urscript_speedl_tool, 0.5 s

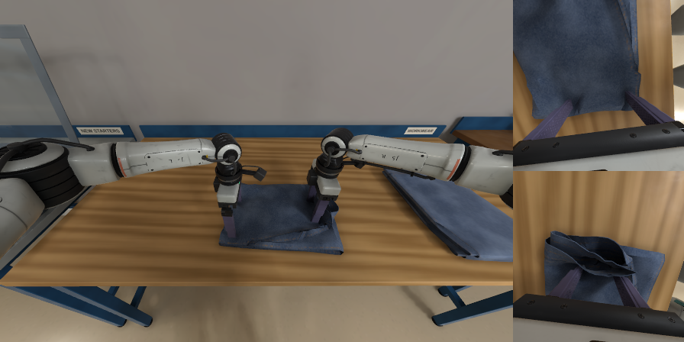R 193 475 367, -2 100 1, -6 0 -100, 74. L -70 478 342, 1 100 0, -6 0 -100, 128. Base. Head 0 40. Camera 504, 0 64 77, 100 0 0

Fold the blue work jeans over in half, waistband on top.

speedl(in_tool([0.015, -0.001, -0.001, 0.00, 0.00, 0.00]), a=5) # right
rq_move(106) # right
speedl(in_tool([0.000, 0.001, -0.001, 0.00, 0.00, 0.00]), a=5) # left
rq_move(0) # left
set_base([0.000, 0.000, 0.000])
set_head([0.00, 0.00])
